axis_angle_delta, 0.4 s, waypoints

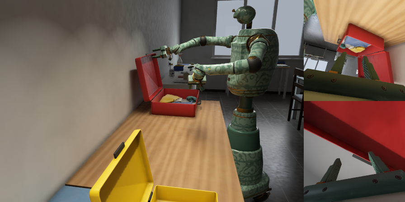R 744 -317 473, 97 -18 -19, 1 75 -66, 74. L 444 273 291, 7 -77 -64, 100 8 0, 43. Base. Camera 635 1875 621, 6 -96 -26, -100 -6 -1

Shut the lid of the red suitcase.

right position: -0.2 -1.5 0.1; rotation: -0.95 0.26 0.16 14.7; gripper: 6.4
left position: 0.1 -0.1 0.0; rotation: 0.45 0.02 0.89 0.9
base: 0.0 0.0 0.0
